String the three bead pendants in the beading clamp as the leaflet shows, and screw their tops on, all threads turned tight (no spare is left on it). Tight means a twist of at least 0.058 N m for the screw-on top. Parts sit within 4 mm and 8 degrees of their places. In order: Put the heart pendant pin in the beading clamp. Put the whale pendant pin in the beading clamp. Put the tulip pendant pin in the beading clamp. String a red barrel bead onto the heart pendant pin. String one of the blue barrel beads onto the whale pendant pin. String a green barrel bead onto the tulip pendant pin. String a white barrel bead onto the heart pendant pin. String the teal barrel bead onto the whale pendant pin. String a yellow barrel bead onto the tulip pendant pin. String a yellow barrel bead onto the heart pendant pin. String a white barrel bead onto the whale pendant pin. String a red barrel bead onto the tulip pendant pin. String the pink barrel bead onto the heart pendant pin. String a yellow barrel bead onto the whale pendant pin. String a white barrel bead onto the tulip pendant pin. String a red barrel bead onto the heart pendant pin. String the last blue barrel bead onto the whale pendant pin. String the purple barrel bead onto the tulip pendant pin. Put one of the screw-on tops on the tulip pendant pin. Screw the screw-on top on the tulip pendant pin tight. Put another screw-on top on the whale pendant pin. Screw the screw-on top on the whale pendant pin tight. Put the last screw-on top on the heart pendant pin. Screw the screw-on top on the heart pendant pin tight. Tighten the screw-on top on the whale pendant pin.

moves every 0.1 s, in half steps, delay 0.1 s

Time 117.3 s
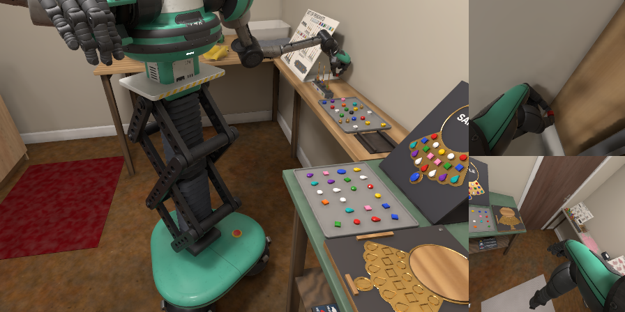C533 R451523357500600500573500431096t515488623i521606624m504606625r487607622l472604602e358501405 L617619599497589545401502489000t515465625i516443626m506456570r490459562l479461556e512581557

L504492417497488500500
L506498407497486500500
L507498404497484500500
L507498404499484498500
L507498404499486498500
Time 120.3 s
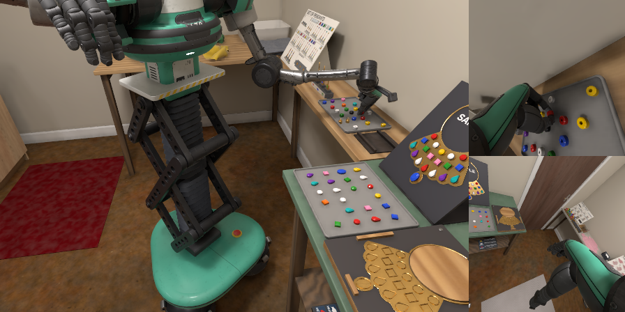C533 R451523357500600500573500431096t515488623i521606624m504606625r487607622l472604602e358501405 L616628514480593531420503440000t515465625i516443626m506457570r490459562l479461556e526587517

L500506500
L500500500
hold
hold
hold
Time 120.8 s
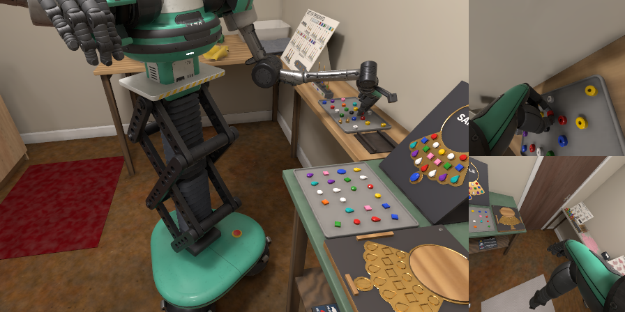C533 R451523357500600500573500431096t515488623i521606624m504606625r487607622l472604602e358501405 L616628514480593531420503440000t515465625i516443626m506457570r490459562l479461556e526587517

hold
hold
Li501505498m500500499l500499499
Lt500498499i500502499
Lt500501500i500499500m500500501l500501500
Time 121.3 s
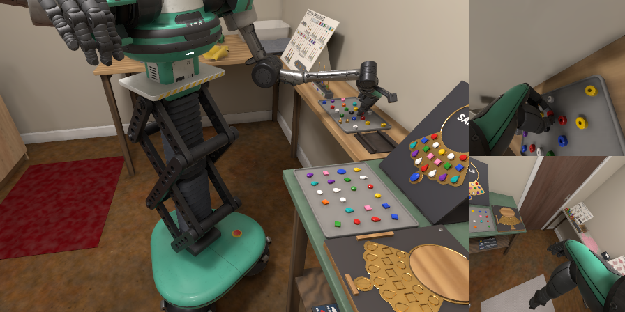C533 R451523357500600500573500431096t515488623i521606624m504606625r487607622l472604602e358501405 L616628514480593531420503440000t515465625i516443626m506456569r490459562l478460556e526587517

Lm500500501l500501501
Lt500502500i500498500
Lt500503500i500498500
Lt500504500i499497500
Lt500507500i499493500m500500501r500500502l500500501
